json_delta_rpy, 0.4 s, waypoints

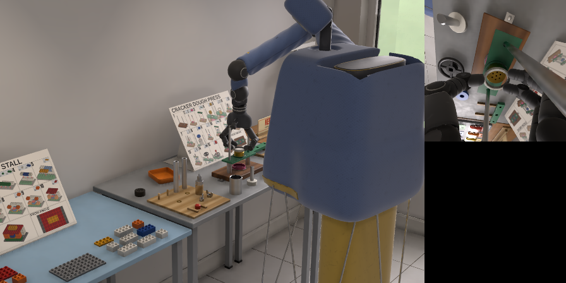R 646 -191 857, 10 -11 -99, 92 40 4, 38, tips 0 -31 159, 15 32 161, -15 26 159. Base. Camera -1339 1729 1815, 71 -63 -32, -66 -75 0

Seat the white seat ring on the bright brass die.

{"arm": {"position": {"x": -0.5, "y": 0.9, "z": -7.8}, "rotation": {"roll": -0.8, "pitch": -0.5, "yaw": 0.0}, "grip": 0.15, "thumb": {"thumb_x": 0.0, "thumb_y": 3.5, "thumb_z": -1.6}, "index": {"index_x": 0.0, "index_y": -6.5, "index_z": -2.5}, "middle": {"middle_x": 0.0, "middle_y": 0.1, "middle_z": -0.1}}}
